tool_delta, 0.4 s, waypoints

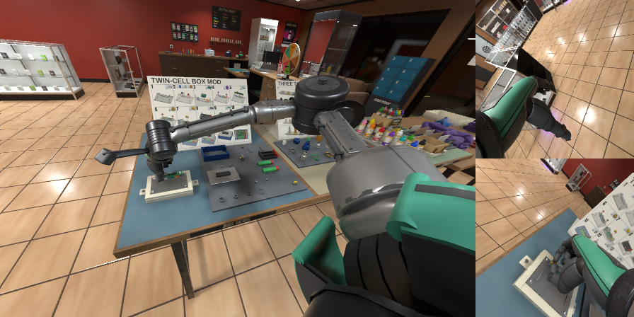R -219 364 376, -3 100 4, -56 -5 83, 0, tips 19 35 107, 19 55 108, 7 44 73, -10 41 65, -22 40 59. L -543 101 -4, 0 100 0, 95 0 -31, 96, tips 15 12 123, 21 -106 124, 4 -106 125, -13 -107 122, -28 -104 102. Base. Head -40 30. Camera 398, 5 59 81, 100 -9 0

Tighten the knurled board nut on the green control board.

R500500500500500500505t497498499i503505499m500500500r500500499l500500500 L500500500 B500500500
